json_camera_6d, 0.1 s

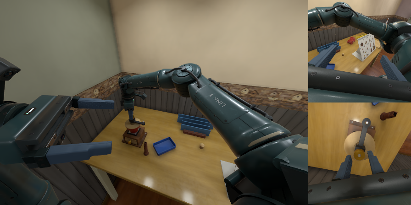R -136 75 624, -1 83 55, 15 55 -82, 40. L -94 38 208, 94 4 34, 27 54 -80, 110. Base. Camera 613, 0 -84 -54
{"right": {"position": [-0.136, 0.075, 0.624], "rotation": [0.989, -0.075, 0.128, 0.148, 0.548, -0.824], "gripper": 0.040}, "left": {"position": [-0.094, 0.038, 0.208], "rotation": [0.215, -0.843, -0.493, 0.272, 0.536, -0.799], "gripper": 0.110}, "base": [0.000, 0.000, 0.000]}

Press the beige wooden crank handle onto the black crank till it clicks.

{"right": {"position": [-0.117, 0.069, 0.618], "rotation": [0.985, -0.080, 0.155, 0.173, 0.561, -0.809], "gripper": 0.040}, "left": {"position": [-0.094, 0.038, 0.208], "rotation": [0.215, -0.843, -0.493, 0.272, 0.536, -0.799], "gripper": 0.110}, "base": [0.000, 0.000, 0.000]}
